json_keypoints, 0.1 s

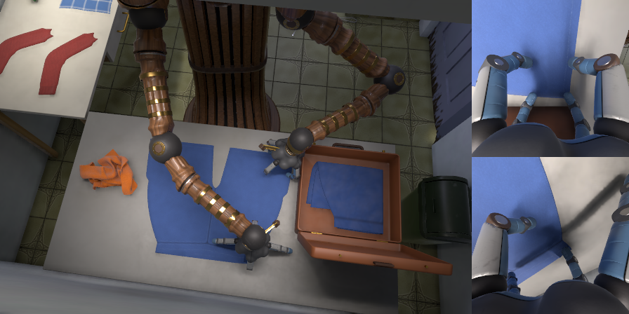R 792 96 21, 0 0 -100, 99 -14 0, 82, tips 0 -51 179, 146 0 158, 0 51 179, -146 0 157. L 452 221 32, -3 -17 -98, -80 -59 12, 100, tips 0 60 179, 60 0 179, 0 -60 179, -59 0 179. Base. Camera 939 64 1477, -34 -2 -94, 1 100 -2
{"right": {"points": [792.5, 96.5, 140.7, 741.6, 103.4, 20.7, 843.1, 89.4, 20.7], "thumb": [0.0, -51.0, 178.8], "index": [145.6, 0.1, 157.9], "middle": [0.1, 51.1, 178.7], "ring": [-146.1, 0.1, 157.5]}, "left": {"points": [455.4, 241.4, 150.6, 404.4, 185.3, 39.8, 500.3, 256.1, 25.0], "thumb": [0.0, 59.6, 179.2], "index": [59.8, 0.3, 179.1], "middle": [-0.1, -60.0, 178.7], "ring": [-59.4, 0.0, 178.5]}, "base": [0.0, 0.0, 0.000]}

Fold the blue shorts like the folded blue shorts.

{"right": {"points": [790.3, 96.6, 138.7, 757.8, 101.0, 18.8, 822.3, 92.1, 18.7], "thumb": [0.0, -33.2, 173.2], "index": [138.3, 0.1, 163.7], "middle": [0.1, 25.5, 169.9], "ring": [-139.4, 0.1, 163.1]}, "left": {"points": [455.5, 241.5, 150.5, 404.7, 185.5, 39.7, 500.2, 256.0, 24.9], "thumb": [0.0, 59.5, 179.2], "index": [59.5, 0.3, 179.1], "middle": [-0.2, -59.7, 178.7], "ring": [-59.5, 0.1, 178.5]}, "base": [-0.1, -0.1, 0.001]}
